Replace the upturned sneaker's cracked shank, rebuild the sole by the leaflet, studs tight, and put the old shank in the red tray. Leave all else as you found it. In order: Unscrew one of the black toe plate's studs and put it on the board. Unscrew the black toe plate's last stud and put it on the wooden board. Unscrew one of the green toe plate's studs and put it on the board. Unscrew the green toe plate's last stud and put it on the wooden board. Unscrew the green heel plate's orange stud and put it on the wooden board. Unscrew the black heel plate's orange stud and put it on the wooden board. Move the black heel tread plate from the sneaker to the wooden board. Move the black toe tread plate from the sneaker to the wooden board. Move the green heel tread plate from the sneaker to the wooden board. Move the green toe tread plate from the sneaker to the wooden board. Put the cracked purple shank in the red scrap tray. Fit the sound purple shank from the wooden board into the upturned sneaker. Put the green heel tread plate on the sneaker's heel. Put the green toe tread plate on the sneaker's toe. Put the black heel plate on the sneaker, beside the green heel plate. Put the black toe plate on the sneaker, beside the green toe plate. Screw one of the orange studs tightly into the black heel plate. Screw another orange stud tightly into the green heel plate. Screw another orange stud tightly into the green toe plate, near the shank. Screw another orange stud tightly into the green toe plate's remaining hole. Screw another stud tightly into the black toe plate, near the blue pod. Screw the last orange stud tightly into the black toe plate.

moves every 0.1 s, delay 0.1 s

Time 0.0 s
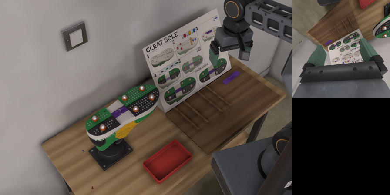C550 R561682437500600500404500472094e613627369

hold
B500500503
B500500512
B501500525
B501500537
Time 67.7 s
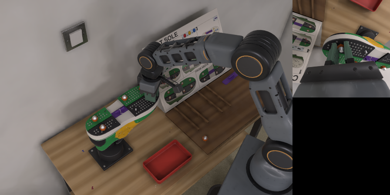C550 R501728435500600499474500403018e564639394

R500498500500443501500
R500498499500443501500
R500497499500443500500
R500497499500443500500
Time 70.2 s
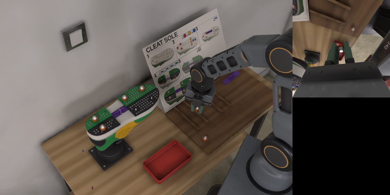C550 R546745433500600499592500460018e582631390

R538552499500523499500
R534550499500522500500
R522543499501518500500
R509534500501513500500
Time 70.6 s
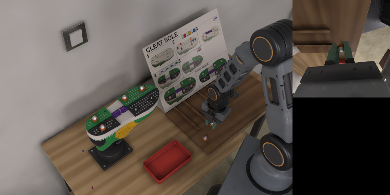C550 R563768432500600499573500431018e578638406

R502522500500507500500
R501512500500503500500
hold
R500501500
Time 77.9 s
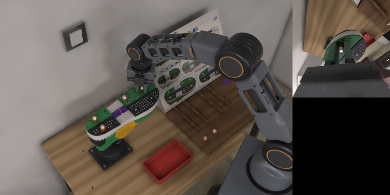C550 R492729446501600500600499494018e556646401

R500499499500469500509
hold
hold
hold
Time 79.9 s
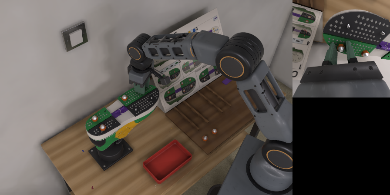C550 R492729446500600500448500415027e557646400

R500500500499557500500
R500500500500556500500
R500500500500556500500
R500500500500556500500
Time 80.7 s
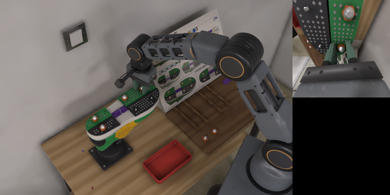C550 R492729446500600500425500567027e557646400

R500500500500556501500
R500500500500553501473
R500499500500532500500
R500500500500511500500
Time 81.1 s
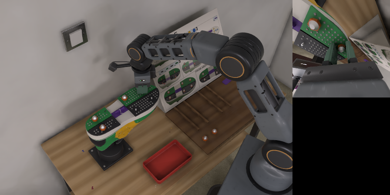C550 R492729446500600501500499600027e557646400

hold
hold
hold
R500499499499496500500
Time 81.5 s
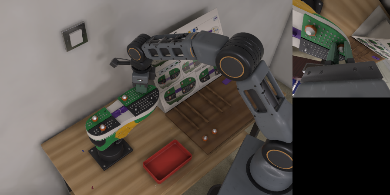C550 R492729446500600501510499599018e557646400

R500499499500476499500
R500499500500454500500
R500499500500445500500
R500499500500443500500
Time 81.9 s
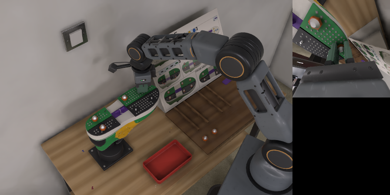C550 R492729446500600500474500597018e557646401

R500499500500443500500
R500499500501443500500
R500499500501444500500
R500499500500444500500
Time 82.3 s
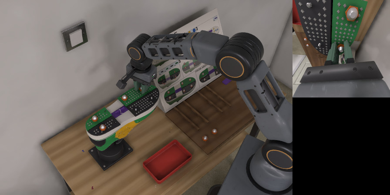C550 R492729446500600500409500542018e557646401

R500499500501443500500
R500499500501444500500
R500499500500443500500
R500499500500443500500
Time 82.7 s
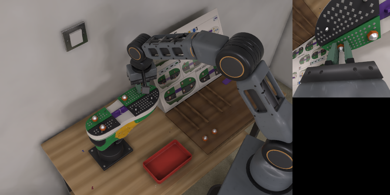C550 R492729446500600500409500458018e557646401

R500499500501443500500
R500499499501443500500
R500499499501444500500
R500499499500444500500
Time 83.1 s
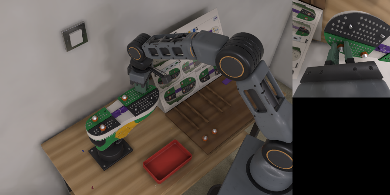C550 R493729446500600500474499403018e557646401

R500499499500443500500
R500499499500443500500
R500499499501443500500
R500499499501444500500
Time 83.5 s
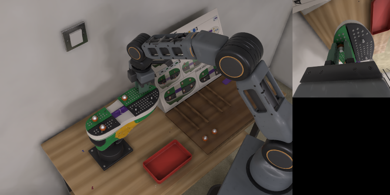C550 R493729446500600499558499418018e557646401

R500499499500444500500
R500499499500444500500
R500499499500443500500
R500499499500447500500
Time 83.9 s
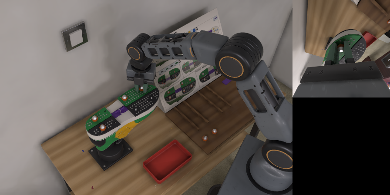C550 R492729446500600500600500491018e557646401

R500499499500467500500
hold
hold
R500499499500500500500
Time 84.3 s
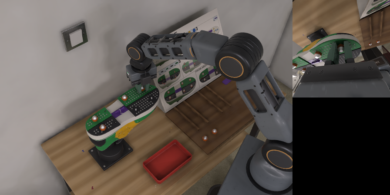C550 R492729446500600500591500541018e557646401

hold
R500499499500500500510
R500499499500501500509
hold
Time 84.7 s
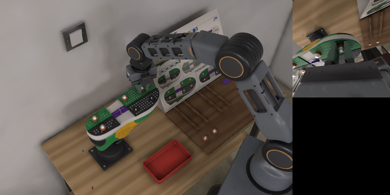C550 R492729446500600500591500542018e557646401

hold
hold
R500500500500500500500
R500501500500504500500
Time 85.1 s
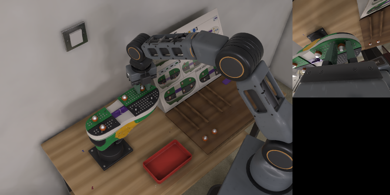C550 R492728446500600500591500541027e557646401

R500501500500524500500
R500500500500546500500
R500500500500555500500
R500500500500557500500
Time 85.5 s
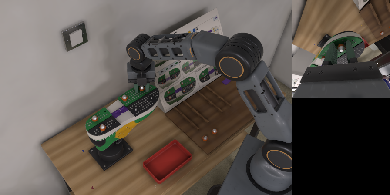C550 R492728446500600500600500495027e557646401

R500500500500557500500
R500500500500556500500
R500500500500556500500
R500499500500557500500
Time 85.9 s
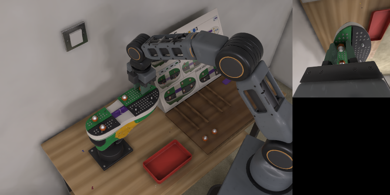C550 R492729446500600500560500420027e557646401

R500499500500557500500
R500500500500556501500
R500500500499556501500
R500500501499557500500
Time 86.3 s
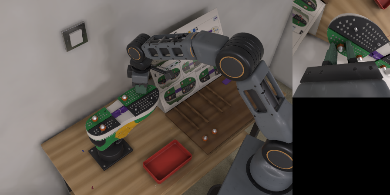C550 R492728446500600500478500403027e557646400

R500500501500557500500
R500500500500557500500
R500500499500556500500
R500500500500556500500
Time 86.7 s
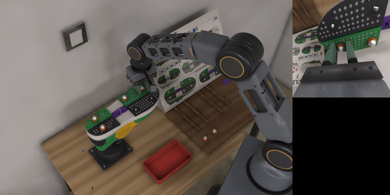C550 R492728446500600500411500455027e557646401

R500500500499557500500
R500500500499557500500
R500500500500556500500
R500500500500556500500
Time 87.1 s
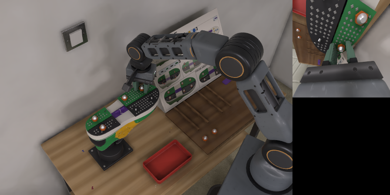C550 R492728446500600500408500539027e557646401

R500500500500557500500
R500500501500557500500
R500500500500556500500
R501500500500553500473
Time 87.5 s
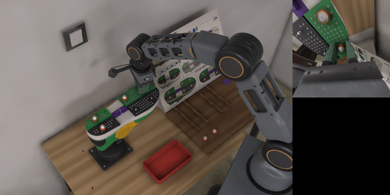C550 R492728446500600500471500596027e557646401

R500500500500532500500
R500500500500511500500
hold
hold
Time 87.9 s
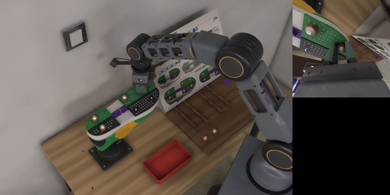C550 R492729446500600500511500599020e557646401

hold
R500499500500496500500
R500499500500475500500
R500499500500454500500
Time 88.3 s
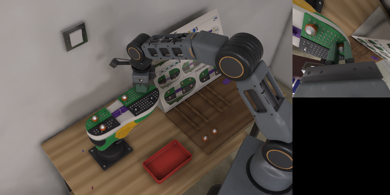C550 R492729446500600500503500600018e557646401

R500499500500446500500
R500499500501444501500
R500499500501443501500
R500499500500443500500
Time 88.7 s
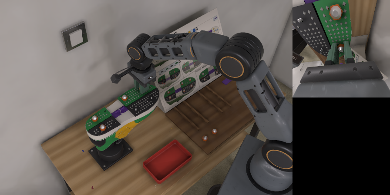C550 R492729446500600500428500569018e557646401

R500499500500443500500
R500499500500443500500
R500499500500444500500
R500499500500444500500
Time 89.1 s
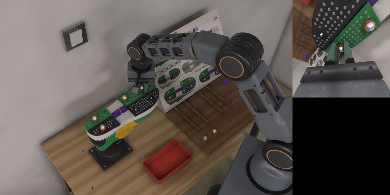C550 R492729446500600500401500489018e557646401

R500499500500443500500
R500499500500443500500
R500499500501443500500
R500499500501444501500
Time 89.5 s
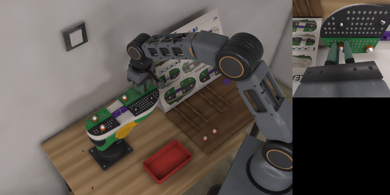C550 R492728446500600500444500417018e557646401

R500499500500443500500
R500499500500443500500
R500499500500443500500
R500499499500444500500
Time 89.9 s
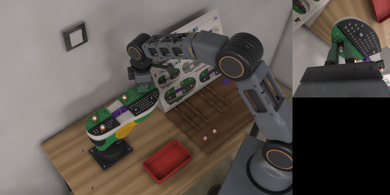C550 R492728446500600500528499404018e557646401

R500499499500444500500
R500499500500443500500
R500499500500443500500
R500499500500443500500
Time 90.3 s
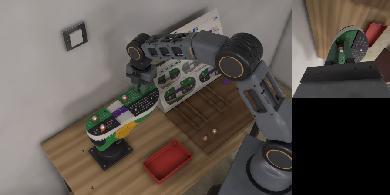C550 R492728446501600500591499460018e557646401

R500499500501443500500
R500499500501448500510
R500499500500468500509
R500499499500489500500
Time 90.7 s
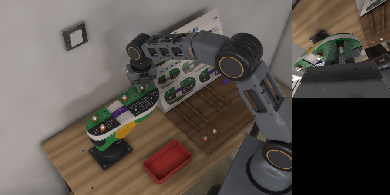C550 R492728446501600500593499537018e557646401

hold
R500500500500504500500
R500501501500524500500
R500501500500546500500
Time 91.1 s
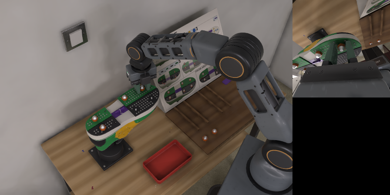C550 R492728446501600500594499534027e557646401

R500500500500555500500
R500500500500556500500
R500500500500556500500
R500500500500557500500
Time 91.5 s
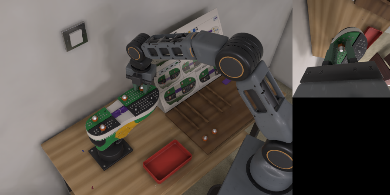C550 R492728446501600500588499453027e557646401

R500500500500557500500
R500500500500557500500
R500500500500557501500
R500499500500556501500
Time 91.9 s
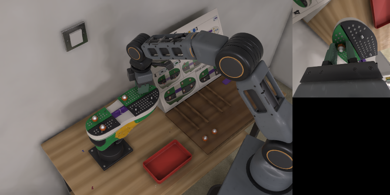C550 R492728446500600500520500402027e557646401

R500499500499556500500
R500500500499557500500
R500501500500557500500
R500500500500556500500
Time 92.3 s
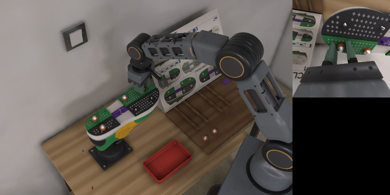C550 R492728446500600500438500422027e557646401

R500500500500556500500
R500500500500557500500
R500500500499557500500
R500500500499556500500
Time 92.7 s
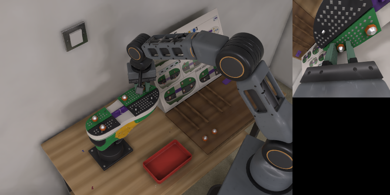C550 R492728446500600500400500497027e557646400

R500500500500557500500
R500500500500557500500
R500500500500557500500
R500500501500556500500
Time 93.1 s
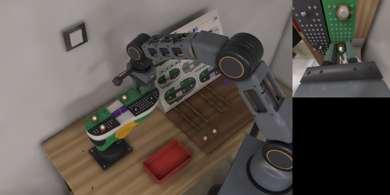C550 R492728446500600500433500575027e557646401

R500499500500556500500
R500499500500552500500
R500500500500532500500
R500500500500511500500
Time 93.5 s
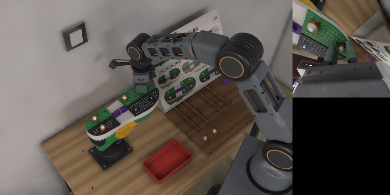C550 R492728446500600500506500600027e557646401

hold
hold
R500500500500500500473
hold
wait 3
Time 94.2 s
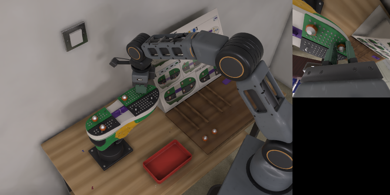C550 R492728446500600500510500599027e557646401

hold
hold
hold
R500500500500496500500
